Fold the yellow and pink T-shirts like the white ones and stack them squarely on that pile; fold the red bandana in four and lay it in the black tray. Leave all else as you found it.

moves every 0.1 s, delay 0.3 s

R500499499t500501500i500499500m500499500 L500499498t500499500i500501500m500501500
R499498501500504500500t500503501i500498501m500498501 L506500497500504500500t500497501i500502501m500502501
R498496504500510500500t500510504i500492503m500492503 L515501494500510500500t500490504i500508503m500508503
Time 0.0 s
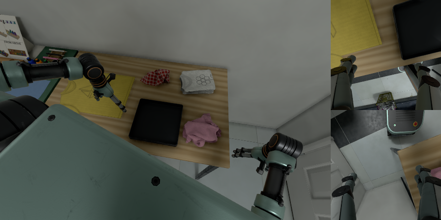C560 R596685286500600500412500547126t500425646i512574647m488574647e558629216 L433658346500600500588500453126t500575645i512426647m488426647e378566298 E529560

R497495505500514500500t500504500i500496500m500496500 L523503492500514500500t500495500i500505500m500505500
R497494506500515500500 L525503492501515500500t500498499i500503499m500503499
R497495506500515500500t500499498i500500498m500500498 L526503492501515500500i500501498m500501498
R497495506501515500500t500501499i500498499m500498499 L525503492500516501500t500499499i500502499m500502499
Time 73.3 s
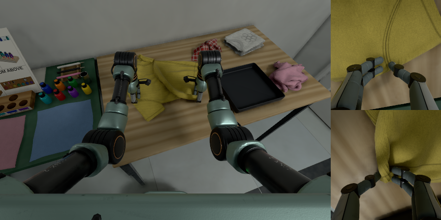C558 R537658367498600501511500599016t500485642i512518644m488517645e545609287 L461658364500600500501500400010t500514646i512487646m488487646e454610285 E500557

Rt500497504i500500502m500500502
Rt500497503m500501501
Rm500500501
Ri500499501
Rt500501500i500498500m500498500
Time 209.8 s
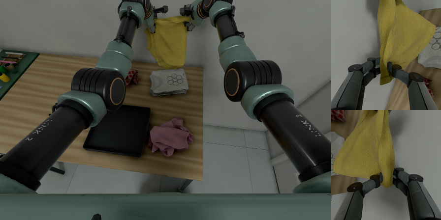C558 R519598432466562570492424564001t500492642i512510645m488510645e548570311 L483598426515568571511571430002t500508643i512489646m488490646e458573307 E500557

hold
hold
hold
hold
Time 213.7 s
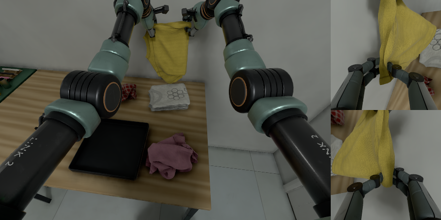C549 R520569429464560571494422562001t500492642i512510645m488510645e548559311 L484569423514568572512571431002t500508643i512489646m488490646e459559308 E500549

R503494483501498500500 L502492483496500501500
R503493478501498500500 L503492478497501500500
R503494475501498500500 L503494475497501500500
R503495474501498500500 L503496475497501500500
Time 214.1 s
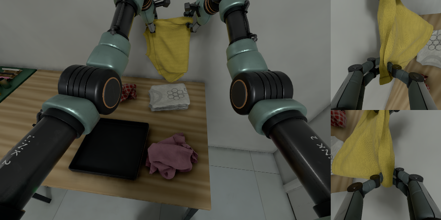C549 R520564426462559571491421561001t500492642i512510645m488510645e549561311 L485564420514571569511569428002t500508643i512489646m488490646e459556308 E500549

R504497474501498500500 L503497475497501500500
R504498476 L503498476497501500500
R503499478500499500500 L503499478497501500500
R503499479 L503499479496502499500
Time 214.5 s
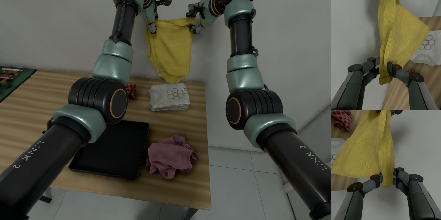C549 R522562416460558571490420559001t500492642i512510645m488510645e550573309 L486563410515573566510566425002t500508643i512489646m488490646e462563307 E500549

R503499479500499499500 L502499479496502499500
R502500479499499499500 L502499478497502499500
R502500479 L502501478496502499500
R503500479 L503501479496502499500
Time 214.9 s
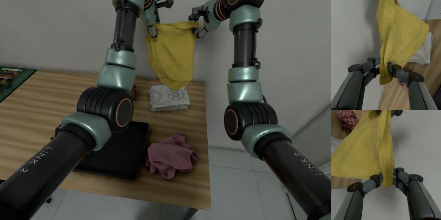C549 R524562407459557571489420559001t500492642i512510645m488510645e550581307 L488562402517576562509562422002t500508643i512489646m488490646e464568305 E500549

R503501478499501500500 L503501479495502499500
R503502478499502499500 L503502479495503498500
R502503480499503499500 L502502480494503498500
R501502487 L501502487
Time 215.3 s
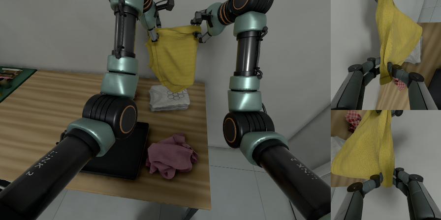C549 R525563399459558570489420559001t500492642i512510645m488510645e551587305 L489563393520579558508558419002t500508643i512489646m488490646e466573304 E500549

L500499495
hold
R500499499
hold
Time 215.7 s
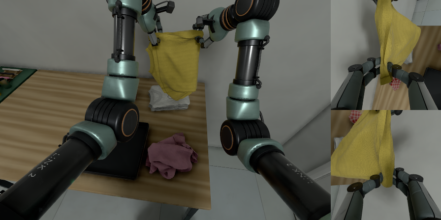C549 R526564393462559571490421561001t500492642i512510645m488510645e550592302 L490564387523582553506553415002t500508643i512489646m488490646e467575303 E500549

hold
R499498499
L498498499
R499499500
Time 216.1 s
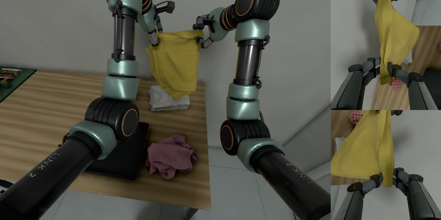C549 R526564393462559571490421561001t500492642i512510645m488510645e549592302 L490564387523582552506552415002t500508643i512489646m488490646e467574303 E500549

L499499499
hold
L500499498
hold
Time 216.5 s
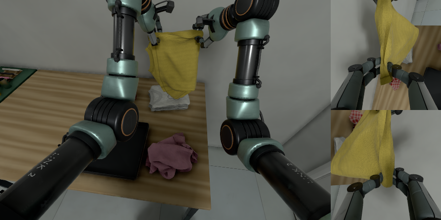C549 R526564393462559571490421561001t500492642i512510645m488510645e549591302 L490564387523582552506553415002t500508643i512489646m488490646e467574303 E500549

hold
hold
hold
hold
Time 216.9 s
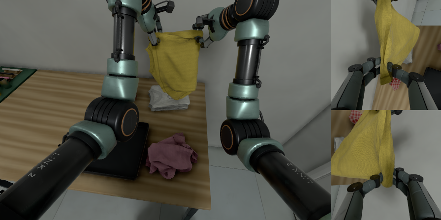C549 R526564393462559571490421561001t500492642i512510645m488510645e549591302 L490564387523582552506553415002t500508643i512489646m488490646e467574303 E500549

hold
hold
hold
hold
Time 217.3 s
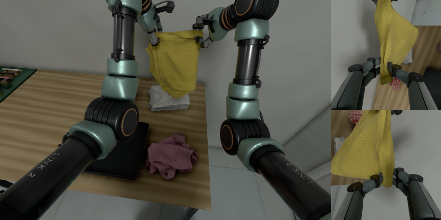C549 R526564393462559571490421561001t500492642i512510645m488510645e549591302 L490564387523582552506553415002t500508643i512489646m488490646e467574303 E500549

hold
hold
hold
hold
hold
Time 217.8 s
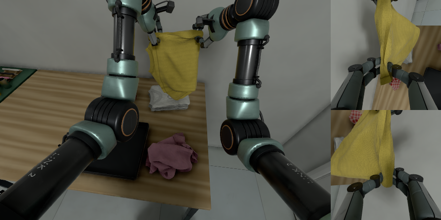C549 R526564393462559571490421561001t500492642i512510645m488510645e549591302 L490564387523582552506553415002t500508643i512489646m488490646e467574303 E500549

hold
hold
hold
R498499490 L498500490499501499500
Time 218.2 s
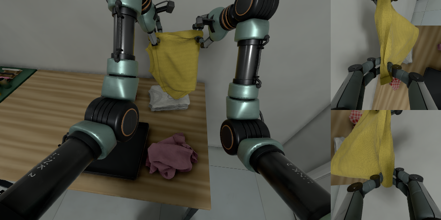C549 R526564393462559571490421561001t500492642i512510645m488510645e549591302 L490564387523582552506553415002t500508643i512489646m488490646e467574303 E500549

R498500483 L497501483498501498500
R497502482 L498502483498501498500
R498503487499500500500 L498503487498502499500
R498507494 L499506494498501499500
R499509500 L498510500
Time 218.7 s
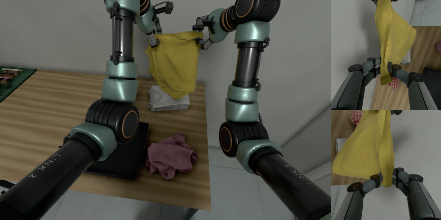C549 R526565390462559571490421561001t500492642i512510645m488510645e549593301 L489564384525582551506551414002t500508643i512489646m488490646e467576302 E500549

R499512504 L498512504
R499512506 L498512506
R499511506 L499511506
R498509506499500499500 L499510506501500501500
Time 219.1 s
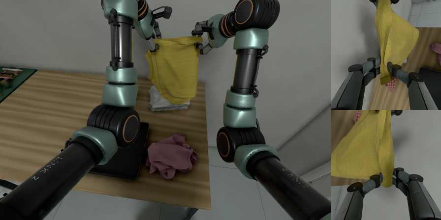C549 R525567387462560570490422561001t500492642i512510645m488510645e547596299 L489567381527583549506549413002t500508643i512489646m488490646e467579302 E500549

R498509507 L498509506502499501500
R498509508 L498509507502499501500
R498509508 L498509508502499501500
R498508509 L498509509502499501500
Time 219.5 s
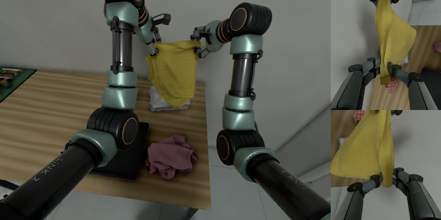C549 R525573390462561570490422562001t500492642i512510645m488510645e547598298 L489572385526583549506549413002t500508643i512489646m488490646e466581301 E500549

R498508510500500500500 L498508509502498501500
R498508510 L498508510502498502500
R498506510 L498507511503498502500
R498505511500500500500 L498505511503498502500
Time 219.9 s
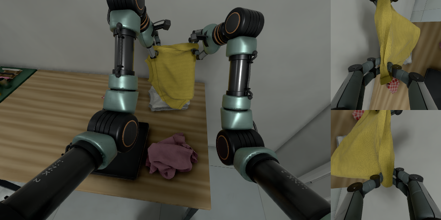C549 R524577394462561569489423562001t500492642i512510645m488510645e547598298 L488577388524582552506552415002t500508643i512489646m488490646e466583300 E500549

R498505513 L497506512
R498505512 L497504512502499501500
R498503507 L498503507
R499500502500500500500 L499500501
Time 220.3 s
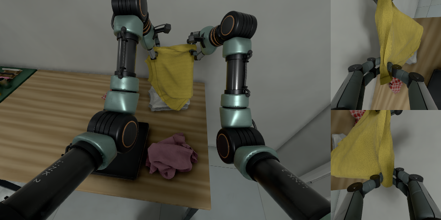C549 R523580399462562569489423563001t500492642i512510645m488510645e547596299 L487580394520581555507555417002t500508643i512489646m488490646e466583300 E500549

hold
hold
hold
hold
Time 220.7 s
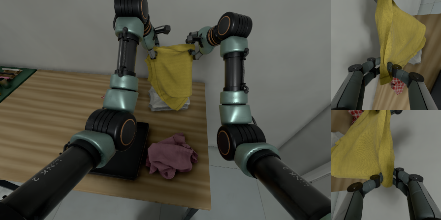C549 R522582403462562569489423563001t500492642i512510645m488510645e548595300 L487582397519580556507556417002t500508643i512489646m488490646e465582301 E500549

hold
hold
hold
hold
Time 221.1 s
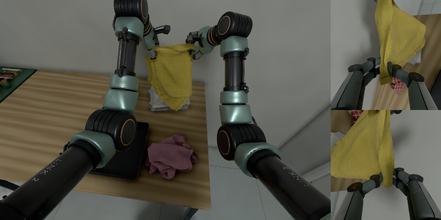C549 R522582403462562569490423563001t500492642i512510645m488510645e548595300 L486582397519580556507556418002t500508643i512489646m488490646e465582301 E500549

hold
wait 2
R499499504 L499500504503499500500
R498500509499500500500 L498501509505498500500
R497501512 L497502512506498500500
